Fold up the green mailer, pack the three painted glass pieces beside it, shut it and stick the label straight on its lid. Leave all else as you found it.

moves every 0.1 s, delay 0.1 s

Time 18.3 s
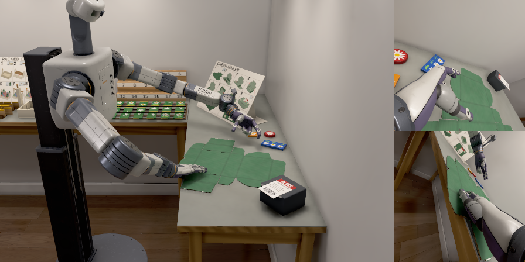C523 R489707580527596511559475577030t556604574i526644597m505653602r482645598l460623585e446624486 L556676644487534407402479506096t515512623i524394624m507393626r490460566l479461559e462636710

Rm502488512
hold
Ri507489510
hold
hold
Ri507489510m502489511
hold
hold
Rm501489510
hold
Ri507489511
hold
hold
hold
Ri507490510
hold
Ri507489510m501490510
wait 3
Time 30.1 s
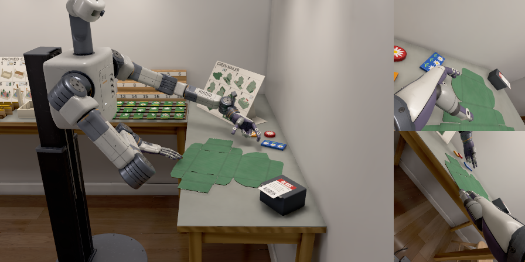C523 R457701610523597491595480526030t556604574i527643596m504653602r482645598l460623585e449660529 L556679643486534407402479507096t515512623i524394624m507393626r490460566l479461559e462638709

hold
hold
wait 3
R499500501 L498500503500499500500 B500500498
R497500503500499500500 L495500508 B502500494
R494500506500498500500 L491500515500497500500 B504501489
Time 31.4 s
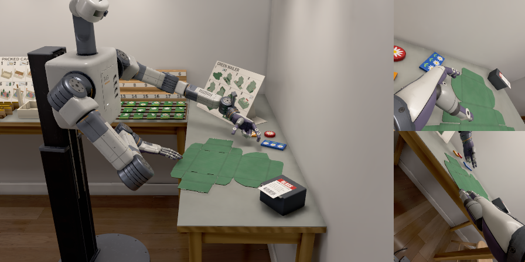C523 R458701610523597490595480525030t556604574i527643596m504653602r482645598l460623585e448661529 L556679642486534407402479507096t515512623i524394624m507393626r490460566l479461559e464637714

R491500509500496500500 L487501521500497500500 B507500484
R494500506 L490500514500497500500 B505501488
R497500503500498500500 L494500508 B503501493
hold
R499500501
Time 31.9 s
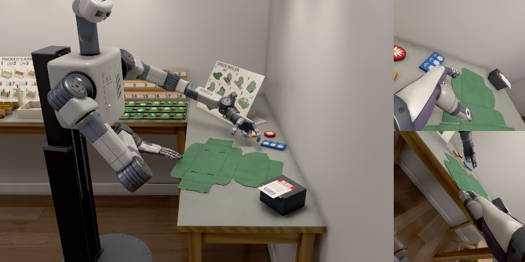C523 R457701610523597490595480526030t556604574i527643596m504653602r482645598l460623585e447662528 L556679643487534407402479507096t515512623i524394624m507393626r490460566l479461559e465635717

hold
hold
hold
hold
hold
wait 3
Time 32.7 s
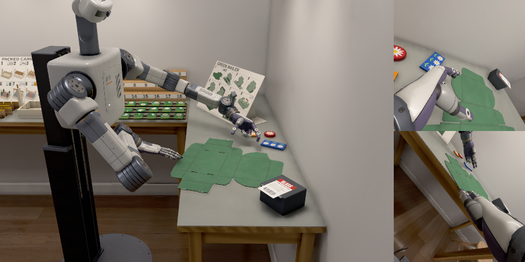C523 R457701610523597490595480526030t556604574i527643596m504653602r482645598l460623585e447662528 L556679643487534407402479507096t515512623i524394624m507393626r490460566l479461559e465635717

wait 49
R500505500 L500500501
R499509500e491507497 L499500502
R499513500e486510496
R498513500e484511496
R499512500e487508496
R499511500e487508496
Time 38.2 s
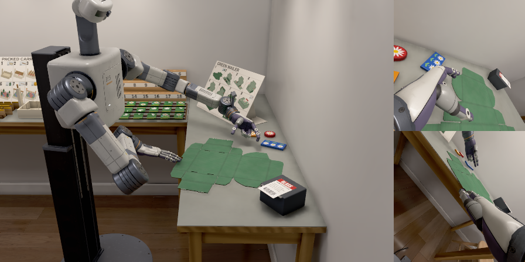C523 R457705610523597490595480526030t556604574i527644596m504653602r482645598l460623585e443665527 L556679643487534407402479507096t515512623i524394624m507393626r490460566l479461559e465635717

R501509500e488507496
R502509499m501499502e489506496
R503508499r500501499e493504496
R503508499m502497504r500501499
R502507499m502496506r501500500
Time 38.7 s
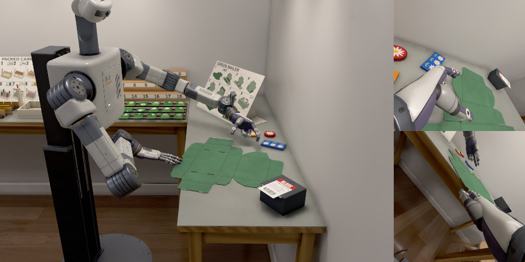C523 R457709610525596491594478526033t556604574i527644596m503659595r482647595l460623585e437668526 L556679643487534407402479507096t515512623i524394624m507393626r490460566l479461559e465635717

Rm502494508r501499501 L501500500
Rm503493510r501498502
R501504499m503491511r501497503
Rm503490513r501497503
Rm502488514r500498501
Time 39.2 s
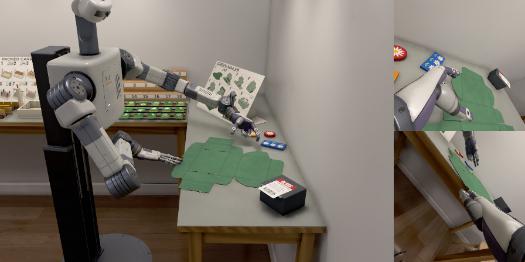C523 R458709610527596491594476525033t556604574i527644596m504659595r482647596l460623585e437668526 L556679643487534407402479507096t515512623i524394624m507393626r490460566l479461559e465635717

Rm502488514r500497502
Rm502487514r500498500
Rm502487514r500499499
Rr500500498
Rm502487514r500500498
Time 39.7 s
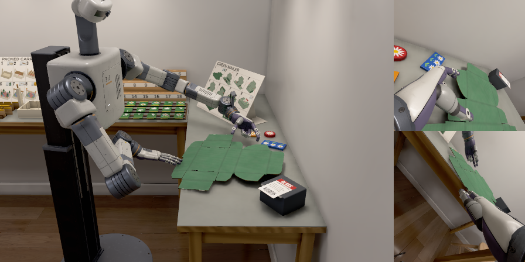C523 R458709610527596492594476525031t556604574i527644596m504657598r483644597l460623585e437668526 L556679643487534407402479507096t515512623i524394624m507393626r490460566l479461559e465635717

Rm502486515r500499502 L502501500
Rm502485515
Rm503484516r500499502
Rm503484516
Rm503484516r500499502
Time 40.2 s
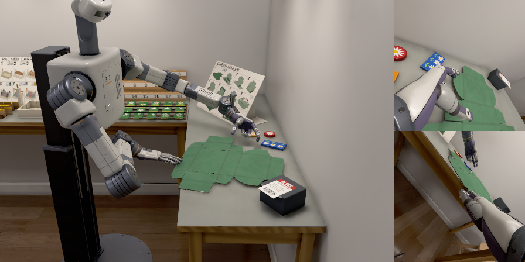C523 R458708610528596492594475525031t556604574i527644596m504656599r483644598l460623585e437668526 L556679643487534407402479507096t515512623i524394624m507393626r490460566l479461559e465635717

Rm502483516r500501500
Rm502483517r500501499
Rm502482517 L501501500
hold
hold
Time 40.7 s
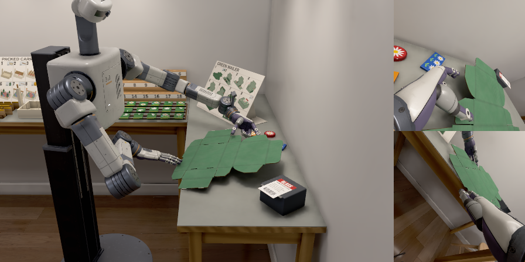C523 R458709610528596492594475525030t556604574i527644596m505654601r483644598l460623585e437668526 L556679643487534407402479507096t515512623i524394624m507393626r490460566l479461559e465636717

Rm502483516
hold
hold
Rm502483516
hold
Rm502482516
hold
hold
hold
hold
Rm501483515
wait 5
Rm501484515
hold
L501501499499501500500
L501501495498506500500
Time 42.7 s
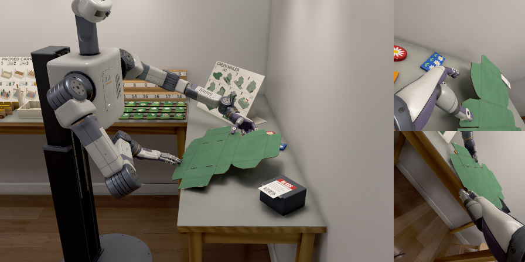C523 R458708611528596492593475526030t556604574i527644596m504654602r482645597l460623585e437668526 L556679643486533407402479507096t515512623i524394624m507393626r490460566l479461559e465636716

L501501490496512500500
Rm502483515 L502501486495516500500
L502501485494518499500
L501501485494518499500e523513465
L501501486495517500500
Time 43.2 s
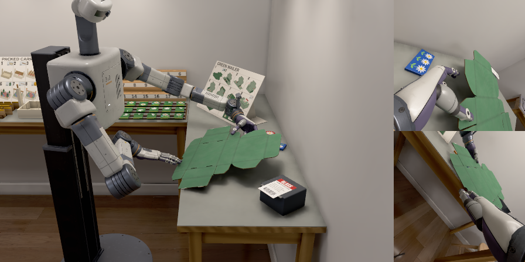C523 R458708611528596492593475526030t556604574i527644596m504653602r482645597l460623585e437668526 L555679637465527410407482531096t515512623i524394624m507393626r490460566l479461559e473641705

R500505499 L500501491497511500500
R500504500m501484514
R500503500 L500501500
R500503501
R500502501499500505500
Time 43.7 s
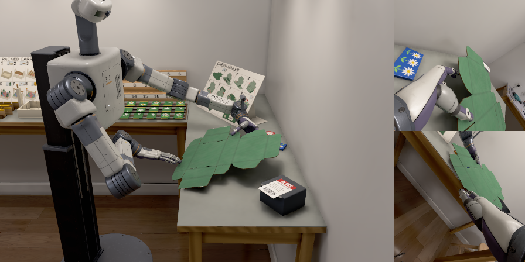C523 R458708611527596492594476525029t556604574i527644596m504651604r482645597l460623585e438668526 L555679635456524413410483541096t515512623i524394624m507393626r490460566l479461559e477642699

R500501501
R499498500m503486512 L501501500
R499494500m503488511e496502500
R498491500m503490509e493504500
R499488499499499503500e493504500
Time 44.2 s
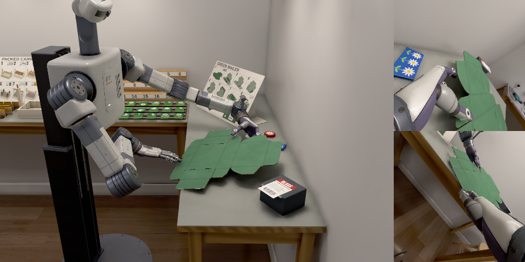C523 R458705611526596491594477526026t556604574i527644596m505645610r482645597l460623585e437668527 L555679635456524413410483540096t515512623i524394624m507393626r490460566l479461559e477642699

R501482500499498502500m501494505
R508478500500496501500m500501499
R520481502500492501500m499511491
R532489502500487501500m498512489
R540494503500483500500m499509491e526474479
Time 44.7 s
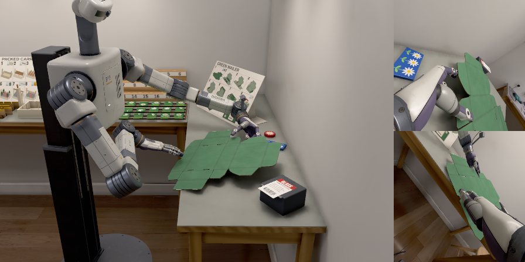C523 R464697612524597493592480535028t556604574i527644596m505649607r483645597l460623585e440666524 L555679635456524413410483541096t515512623i524394624m507393626r490460566l479461559e477642699

R542496503500482500500m499504495e526470477
R542496503500482500500e525469479
R542497503500482500500e522469481
R542497503501481500500e521469483
R541498503501482500500e519470486
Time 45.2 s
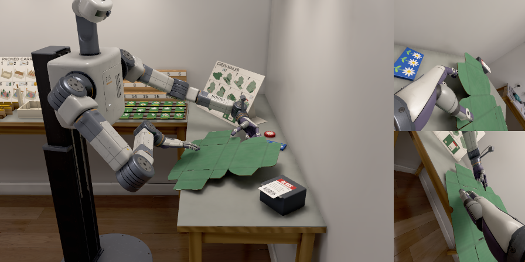C523 R481696613525597499579480558030t556604574i527644596m504653602r483645597l460623585e450654516 L555679635456524413410483540096t515512623i524394624m507393626r490460566l479461559e477642699

R534503502501486500500
R524509502501490500500 Li499500500
R512516501i500500501
R505518500
R500519500
